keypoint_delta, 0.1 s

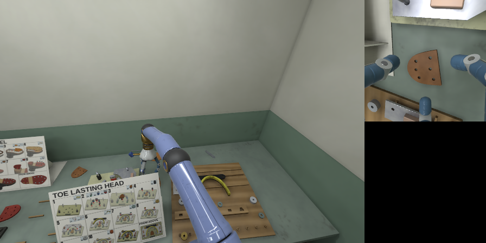R -198 711 543, -7 95 -32, 26 32 91, 73, tips 0 -45 147, 39 22 147, -39 23 147. Base. Camera 807, 0 56 83, 100 0 0

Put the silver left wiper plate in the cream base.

R513500497555500494495501510t500500500i501500500m500500500 B500500500
